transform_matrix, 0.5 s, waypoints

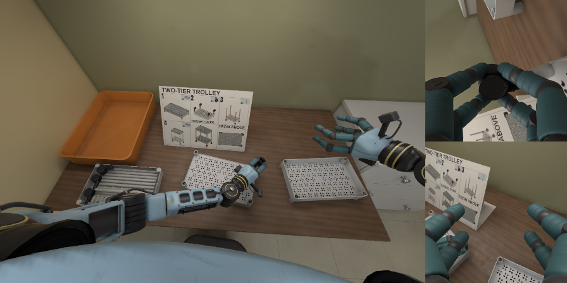R 471 -289 364, 75 52 -41, 57 -82 0, 69, tips 19 -43 131, 19 43 131, -19 43 131, -19 -43 131. L 466 -140 109, 78 -55 -31, -13 35 -93, 8, tips 20 9 129, 19 -15 130, -19 -11 130, -19 7 129. Base. Head 8 56. Camera 122 8 749, 55 8 -83, 14 -99 0
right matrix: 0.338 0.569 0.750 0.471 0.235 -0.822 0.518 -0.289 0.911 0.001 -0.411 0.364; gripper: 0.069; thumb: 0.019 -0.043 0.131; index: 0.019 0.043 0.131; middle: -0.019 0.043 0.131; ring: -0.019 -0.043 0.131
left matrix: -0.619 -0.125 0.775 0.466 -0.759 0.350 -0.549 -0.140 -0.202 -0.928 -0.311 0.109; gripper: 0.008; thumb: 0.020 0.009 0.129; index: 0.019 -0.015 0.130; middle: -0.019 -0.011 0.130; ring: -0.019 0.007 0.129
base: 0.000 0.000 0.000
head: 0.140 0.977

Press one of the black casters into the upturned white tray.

right matrix: 0.338 0.569 0.750 0.471 0.236 -0.822 0.518 -0.288 0.911 0.002 -0.412 0.364
left matrix: -0.639 -0.215 0.739 0.471 -0.743 0.421 -0.520 -0.144 -0.199 -0.881 -0.428 0.106; gripper: 0.000; thumb: 0.017 -0.013 0.116; index: 0.021 0.028 0.095; middle: -0.017 0.026 0.100; ring: -0.016 -0.025 0.105
head: 0.123 0.974
